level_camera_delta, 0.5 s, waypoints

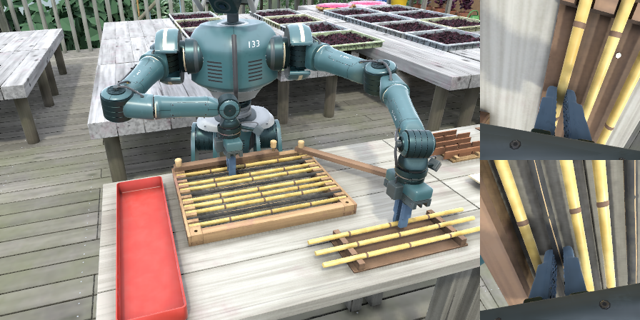R -41 597 1016, 1 100 -1, 26 -1 -97, 10. L 380 596 758, 0 100 -1, 27 -1 -96, 10. Base. Camera 1429, -1 48 88, 100 2 0

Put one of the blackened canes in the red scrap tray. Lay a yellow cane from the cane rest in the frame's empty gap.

R481438482501511500490 L485423512500500500490
